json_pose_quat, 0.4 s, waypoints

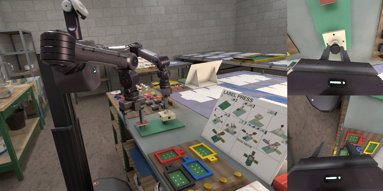R 353 -291 210, 0 0 -100, 82 58 0, 70. L 537 86 146, 1 0 -100, -5 100 0, 32. Base. Camera 429 -1051 575, -3 96 -29, 100 0 -9
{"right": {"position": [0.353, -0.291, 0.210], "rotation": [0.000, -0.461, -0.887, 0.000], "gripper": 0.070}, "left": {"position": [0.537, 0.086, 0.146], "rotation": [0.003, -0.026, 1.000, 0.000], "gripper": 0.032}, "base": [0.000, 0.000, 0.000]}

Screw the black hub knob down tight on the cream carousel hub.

{"right": {"position": [0.353, -0.290, 0.211]}, "left": {"position": [0.537, 0.087, 0.136], "gripper": 0.020}}
